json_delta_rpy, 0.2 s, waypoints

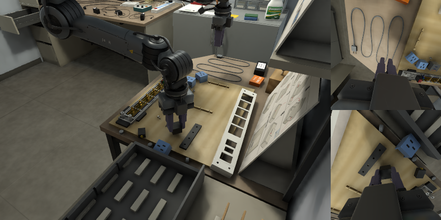R 347 -183 51, 0 -1 -100, -64 -77 0, 31. L 301 298 143, 0 0 -100, 0 -100 0, 10. Base. Camera 594 -638 531, -41 66 -63, 86 51 -3

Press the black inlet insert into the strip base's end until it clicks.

{"right": {"position": {"x": -0.9, "y": 1.6, "z": 3.6}, "rotation": {"roll": 0.5, "pitch": 0.5, "yaw": 5.6}, "grip": 0.01}, "left": {"position": {"x": -0.2, "y": -0.2, "z": -0.1}}, "base": {"forward": -0.2, "left": 0.1, "turn_left": 0.0}}
